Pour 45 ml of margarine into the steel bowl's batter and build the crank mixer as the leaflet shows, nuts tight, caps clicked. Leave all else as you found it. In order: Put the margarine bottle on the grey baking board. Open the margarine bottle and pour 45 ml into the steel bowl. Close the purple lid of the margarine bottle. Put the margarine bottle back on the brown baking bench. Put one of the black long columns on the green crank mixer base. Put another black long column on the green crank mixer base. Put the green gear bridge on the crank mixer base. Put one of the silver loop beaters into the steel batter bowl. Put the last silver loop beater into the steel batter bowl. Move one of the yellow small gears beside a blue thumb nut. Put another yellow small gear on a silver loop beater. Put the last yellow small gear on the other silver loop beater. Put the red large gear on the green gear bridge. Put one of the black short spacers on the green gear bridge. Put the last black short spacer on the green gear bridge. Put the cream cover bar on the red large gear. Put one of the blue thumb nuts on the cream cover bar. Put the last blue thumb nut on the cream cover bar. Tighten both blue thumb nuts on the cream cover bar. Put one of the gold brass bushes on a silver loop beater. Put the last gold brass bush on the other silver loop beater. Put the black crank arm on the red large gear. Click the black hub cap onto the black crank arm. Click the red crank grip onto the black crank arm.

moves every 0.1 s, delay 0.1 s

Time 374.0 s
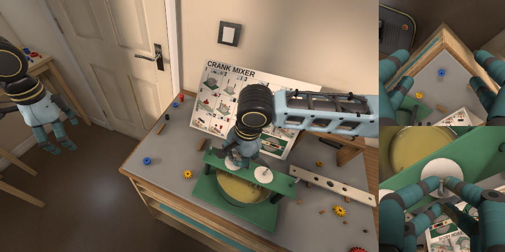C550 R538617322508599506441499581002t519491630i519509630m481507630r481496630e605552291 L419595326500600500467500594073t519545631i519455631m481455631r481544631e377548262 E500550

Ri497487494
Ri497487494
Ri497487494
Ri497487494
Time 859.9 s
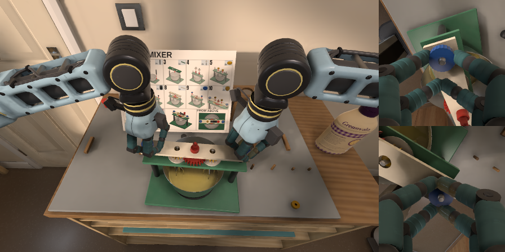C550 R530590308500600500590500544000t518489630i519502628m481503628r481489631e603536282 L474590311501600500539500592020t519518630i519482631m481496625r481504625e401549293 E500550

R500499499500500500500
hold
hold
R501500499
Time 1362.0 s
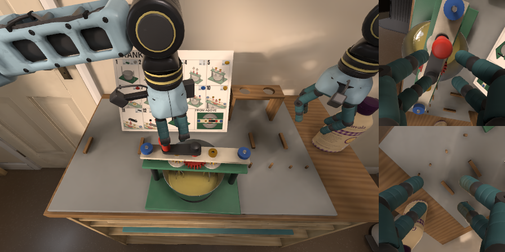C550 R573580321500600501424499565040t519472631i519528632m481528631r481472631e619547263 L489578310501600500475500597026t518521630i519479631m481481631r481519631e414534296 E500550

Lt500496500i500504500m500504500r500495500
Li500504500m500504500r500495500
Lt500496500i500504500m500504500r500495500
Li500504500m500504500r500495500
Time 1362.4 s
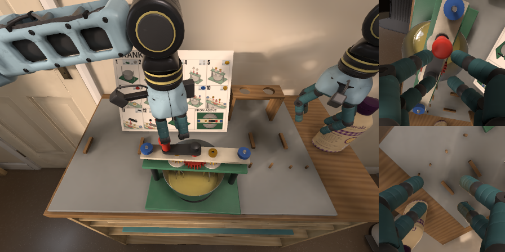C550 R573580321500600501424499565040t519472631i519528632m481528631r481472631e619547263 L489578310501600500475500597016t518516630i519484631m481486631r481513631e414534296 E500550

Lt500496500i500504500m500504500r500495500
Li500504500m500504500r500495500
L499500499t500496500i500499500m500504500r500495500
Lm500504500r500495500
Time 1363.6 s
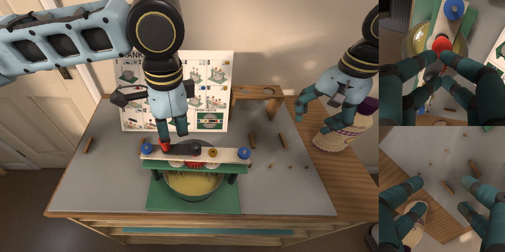C550 R573580321500600501424499565040t519472631i519528632m481528631r481472631e619547263 L489578310501600500475500597000t518503629i519491629m481494632r481505631e414534296 E500550

Lt500487493i500521489m500528483r500473483
Lt500494497i500511495m500518490r500482490
Lt500501500i500501499m500508496r500492496
Lt500503501i500498500m500504497r500496497
L499501499i500498500
L499503498m500504497r500496497
L499505498t500493496i500511495m500516491r500484491
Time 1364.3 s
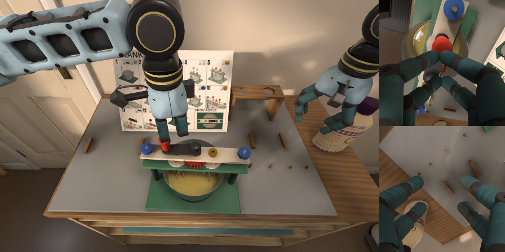C550 R573580321500600501424499565040t519472631i519528632m481528631r481472631e619547263 L489578310501600500475500597000t518505630i519489629m481494631r481506631e414534296 E500550

L499507499t500485492i500522488m500526483r500474483
L499508499t500484491i500524486m500528480r500472480
L499508499t500503503i500497503m500497501r500503501
L499508499t500503503m500498501r500502501
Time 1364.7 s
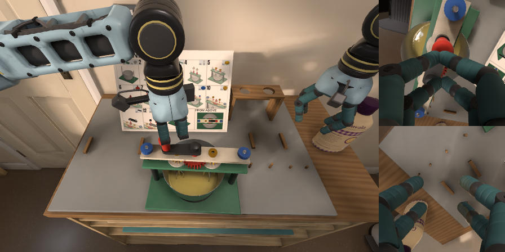C550 R573580321500600501424499565040t519472631i519528632m481528631r481472631e619547263 L489580310501600500475500597000t518502628i519492628m481495630r481505630e413535297 E500550

L499510499i500498503
L500512500t500502502i500501501m500501500r500499500
Lm500502500
L500511501i500502501r500498500
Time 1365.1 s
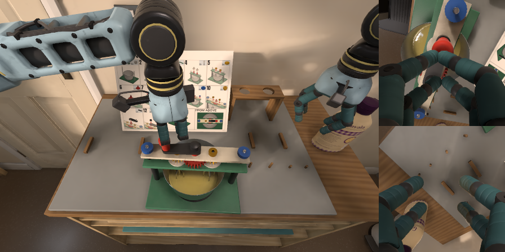C550 R573580322500600501424499565040t519472631i519528632m481528631r481472631e619547264 L488581311500600500475499597000t518502629i519490630m481493631r481507631e414535298 E500550

Lt500505502m500499500r500501500
hold
Li500502501
Lt500499500i500504498m500509496r500492496
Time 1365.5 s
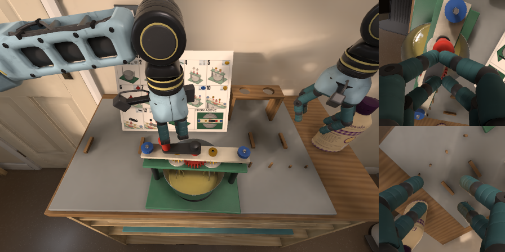C550 R573580322500600501424499565040t519472631i519528632m481528631r481472631e619547264 L488580311500600500475500597000t518504629i519492630m481492631r481508631e414535298 E500550

Lt500491496i500515492m500521489r500480489
Lt500485492i500525485m500529482r500471482
Lt500484491i500527484m500528481r500471481
Lt500485492i500526485r500472482
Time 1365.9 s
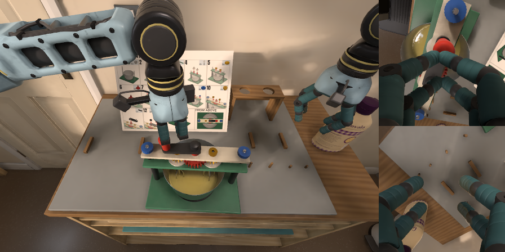C550 R574580322500600501424499565040t519472631i519528632m481528631r481472631e619547264 L488581311499600500475500597000t518502627i519492628m481495630r481505630e414535298 E500550

L500508501
L500505501
L500501501
L500497500
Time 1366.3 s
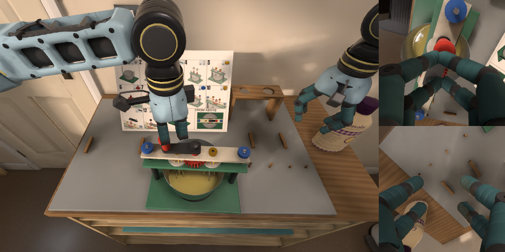C550 R574580322500600501424499565040t519472631i519528632m481528631r481472631e619547264 L488581311500600500475500597000t518502628i519492628m481495630r481505630e414535298 E500550

L500494500
L500490498
L499486498
L499485497
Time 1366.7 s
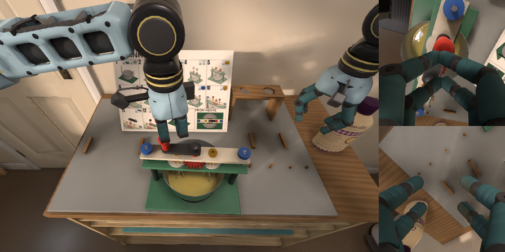C550 R572577321500600501424499564040t519472631i519528632m481528631r481472631e617543263 L487573310501600500475500597000t518503628i519493629m481495630r481505630e412531296 E500550

L499489498
L499494499
hold
Lt500486492r500473482
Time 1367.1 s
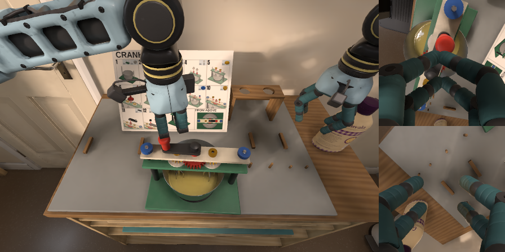C550 R573580322500600501424499565040t519472631i519528632m481528631r481472631e619547263 L489575311501600500475500597000t518503628i519493629m481495630r481505630e414533296 E500550

Lt500491495i500518490m500520487r500480487
Lt500497499i500508496m500511494r500489494
Lt500504501i500498500m500501499r500499499
Lt500504501i500497500m500500499r500500499
Li500498500
Lt500497499i500506498m500507496r500493496
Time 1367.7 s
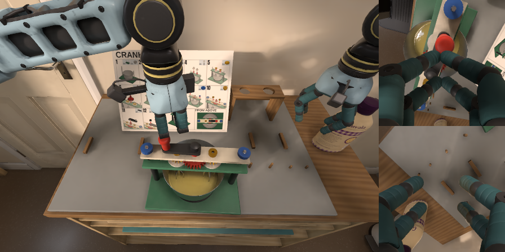C550 R573580321500600501424499565040t519472631i519528632m481528631r481472631e619547263 L489575310501600500475500597001t518507629i519490629m481493630r481507630e414533296 E500550

Lt500488494i500517491m500518489r500482489
Lt500483490i500525485m500526482r500474482
Lt500488493i500519489m500521486r500479487
Lt500495498i500509496m500511494r500489494
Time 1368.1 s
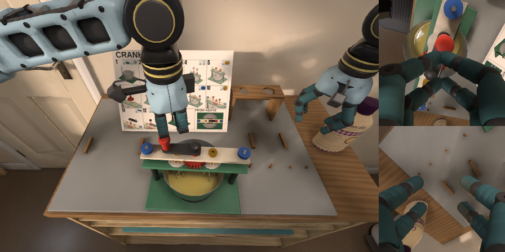C550 R573580321500600501424499565040t519472631i519528632m481528631r481472631e619547263 L489575310501600500475500597000t518505629i519493628m481494629r481506629e414533296 E500550

Lt500501501i500499500m500502499r500499499
Lt500504502i500496502m500498501r500502501
Lt500503501
Lt500501500i500499500m500500499r500499499
Lt500492496i500512494m500513493r500487493
Lt500484491i500523486m500523485r500478485
Lt500484491i500524486m500524484r500477484
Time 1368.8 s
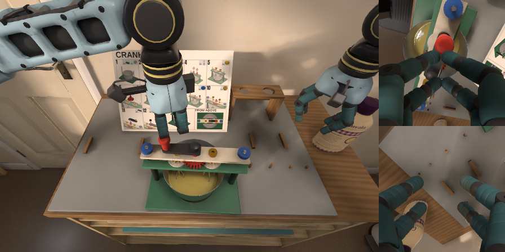C550 R573580321500600501424499565040t519472631i519528632m481528631r481472631e619547263 L489575310501600500475500597000t518504628i519494627m481495628r481505627e414533296 E500550

Lt500491496i500513493m500514491r500486492
Lt500498499i500504498m500505497r500496497
Lt500504502i500495502m500496502r500504502
Lm500497501
hold
Lt500493497i500509496m500510495r500490495
